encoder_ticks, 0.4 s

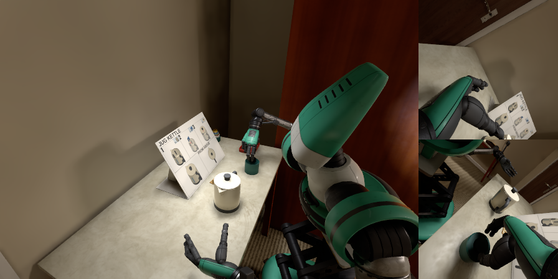R joints -45 48 85 130 119 -95 -59, 276 -397 100, 0 -1 -100, 43 90 0, 47, tips 15 16 124, 24 78 126, 6 78 125, -10 40 67, -22 39 60. L joints 10 26 12 133 81 -50 70, 504 141 173, 16 -98 13, -96 -12 27, 96, tips 15 12 123, 21 -106 124, 4 -106 125, -13 -107 122, -28 -104 102. Torso joints 115. Base. Camera 480 569 705, 2 -89 -46, -100 -1 -2
1533,2590,3010,3530,3402,965,1382,47,15,16,124,24,78,126,6,78,125,-10,40,67,-22,39,60,2161,2345,2189,3562,2969,1479,2847,96,15,12,123,21,-106,124,4,-106,125,-13,-107,122,-28,-104,102,115,0,0,2048

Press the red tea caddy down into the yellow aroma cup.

1530,2572,2973,3538,3374,987,1357,34,15,21,124,24,70,126,6,71,125,-10,40,67,-21,39,60,2161,2346,2189,3562,2970,1479,2847,96,15,12,123,21,-106,124,4,-106,125,-13,-107,122,-28,-104,102,115,0,0,2048
